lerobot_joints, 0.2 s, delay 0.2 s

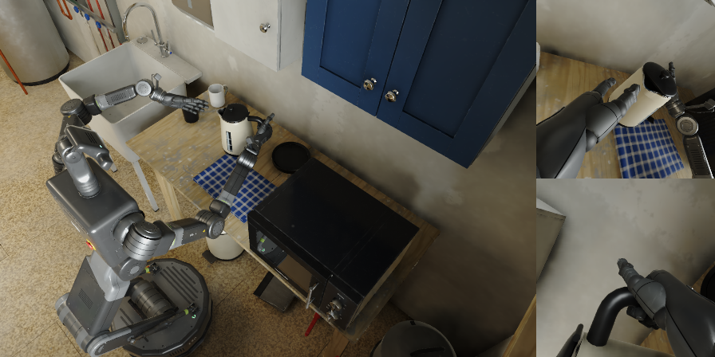R joints 48 0 -16 64 38 -15 70, 747 -28 1066, 51 85 12, 86 -51 -2, 0, tips 64 96 79, 21 33 66, 4 35 58, -12 37 61, -30 52 77. L joints 76 60 -65 95 116 -48 50, 531 172 1093, -17 -90 -41, -96 7 26, 49, tips 69 -88 87, 34 -146 93, 6 -157 98, -23 -148 93, -49 -124 82. Torso joints 292. Camera -132 -910 2261, 44 42 -80, 68 -73 0
{"right_j1.pos": 48.3, "right_j2.pos": -0.5, "right_j3.pos": -16.3, "right_j4.pos": 63.6, "right_j5.pos": 37.8, "right_j6.pos": -14.5, "right_j7.pos": 70.3, "right_grip.pos": 0, "right_thumb_x.pos": 64.2, "right_thumb_y.pos": 95.8, "right_thumb_z.pos": 79.3, "right_index_x.pos": 21.1, "right_index_y.pos": 32.8, "right_index_z.pos": 65.8, "right_middle_x.pos": 4.3, "right_middle_y.pos": 35.3, "right_middle_z.pos": 57.7, "right_ring_x.pos": -11.9, "right_ring_y.pos": 37.0, "right_ring_z.pos": 61.3, "right_little_x.pos": -29.7, "right_little_y.pos": 51.6, "right_little_z.pos": 77.2, "left_j1.pos": 76.3, "left_j2.pos": 60.5, "left_j3.pos": -64.8, "left_j4.pos": 95.0, "left_j5.pos": 115.7, "left_j6.pos": -48.4, "left_j7.pos": 50.2, "left_grip.pos": 51, "left_thumb_x.pos": 68.5, "left_thumb_y.pos": -87.7, "left_thumb_z.pos": 86.7, "left_index_x.pos": 34.4, "left_index_y.pos": -145.8, "left_index_z.pos": 92.9, "left_middle_x.pos": 5.8, "left_middle_y.pos": -156.8, "left_middle_z.pos": 98.0, "left_ring_x.pos": -23.0, "left_ring_y.pos": -147.9, "left_ring_z.pos": 93.5, "left_little_x.pos": -49.3, "left_little_y.pos": -123.7, "left_little_z.pos": 81.6, "t1.pos": 291.9}

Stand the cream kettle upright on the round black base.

{"right_j1.pos": 48.3, "right_j2.pos": -2.9, "right_j3.pos": -8.8, "right_j4.pos": 65.0, "right_j5.pos": 18.6, "right_j6.pos": -17.7, "right_j7.pos": 83.4, "right_grip.pos": 0, "right_thumb_x.pos": 64.0, "right_thumb_y.pos": 95.7, "right_thumb_z.pos": 79.8, "right_index_x.pos": 22.2, "right_index_y.pos": 35.4, "right_index_z.pos": 61.8, "right_middle_x.pos": 4.7, "right_middle_y.pos": 36.6, "right_middle_z.pos": 55.4, "right_ring_x.pos": -11.8, "right_ring_y.pos": 37.3, "right_ring_z.pos": 59.8, "right_little_x.pos": -29.6, "right_little_y.pos": 50.6, "right_little_z.pos": 76.4, "left_j1.pos": 76.3, "left_j2.pos": 60.5, "left_j3.pos": -64.8, "left_j4.pos": 95.2, "left_j5.pos": 115.7, "left_j6.pos": -48.4, "left_j7.pos": 50.3, "left_grip.pos": 50, "left_thumb_x.pos": 67.8, "left_thumb_y.pos": -88.0, "left_thumb_z.pos": 86.8, "left_index_x.pos": 34.6, "left_index_y.pos": -145.3, "left_index_z.pos": 93.7, "left_middle_x.pos": 5.8, "left_middle_y.pos": -157.2, "left_middle_z.pos": 98.0, "left_ring_x.pos": -23.2, "left_ring_y.pos": -148.3, "left_ring_z.pos": 93.7, "left_little_x.pos": -49.7, "left_little_y.pos": -124.4, "left_little_z.pos": 81.6, "t1.pos": 291.8}
